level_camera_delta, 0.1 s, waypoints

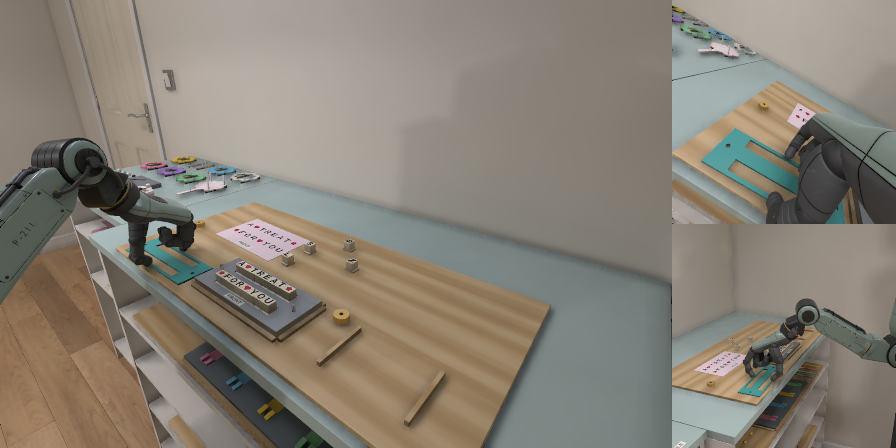R -351 339 637, -13 98 12, 63 -2 78, 36, tips 20 18 140, 20 93 141, 8 53 78, -13 50 70. Base. Camera 1220, 0 40 92, 100 1 0

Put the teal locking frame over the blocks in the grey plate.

R500498500500501499484t501513498i502488497m500501499r499502498 B501500500
